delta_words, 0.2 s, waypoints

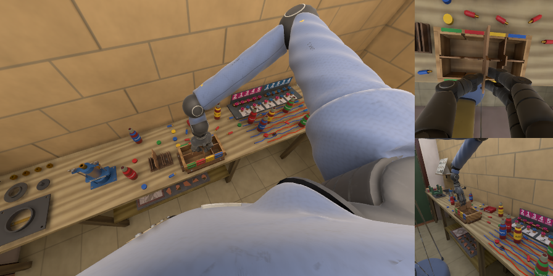R -30 755 412, 1 99 13, 92 -6 38, 0, tips 0 -11 176, 15 11 178, -15 10 178. Base. Head -15 57. Camera 1726, 0 84 54, 100 0 0

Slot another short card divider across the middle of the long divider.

R down 8 away 1 ccw 1t500513494i500491496m500491496 B500500500
